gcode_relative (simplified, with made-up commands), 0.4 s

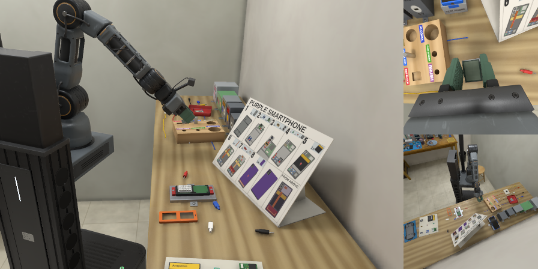R 179 -433 1009, 33 -62 -71, -88 -47 1, 33. Base. Camera -880 -784 1414, 89 25 -39, 29 -96 5

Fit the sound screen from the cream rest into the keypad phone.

G91 G1 X-82.7 Y-44.0 Z-18.3 A3.1 B0.5 C-3.3 S26.7
